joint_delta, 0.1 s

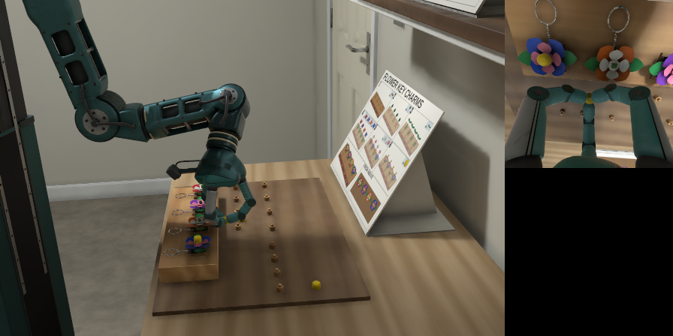R joints -11 7 93 -42 -111 -81, 403 -12 68, 0 -3 -100, 18 98 -3, 10, tips 0 -12 136, 12 7 136, -12 7 136. Torso joints 784. Base. Camera 707 -1031 592, -21 91 -36, 98 21 -5

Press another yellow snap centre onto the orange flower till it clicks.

R470423616498508453490t500505497i492495495m508495494
